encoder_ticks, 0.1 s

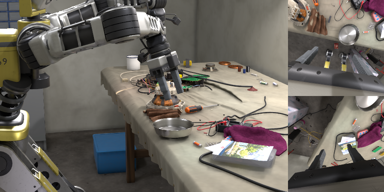R joints 114 45 -110 115 -96 85 -68, 451 -212 936, 28 -20 -94, 69 73 5, 70. L joints 108 26 -94 87 -74 94 -119, 467 91 992, 0 0 -100, 0 -100 0, 110. Torso joints 333. Camera 60 -1602 1296, 20 95 -25, 98 -21 -1
3346,2563,796,3353,959,3020,1270,70,3280,2340,974,3039,1209,3122,699,110,333

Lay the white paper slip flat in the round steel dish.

3297,2533,760,3376,813,3007,1553,61,3286,2348,978,3025,1212,3135,680,110,333
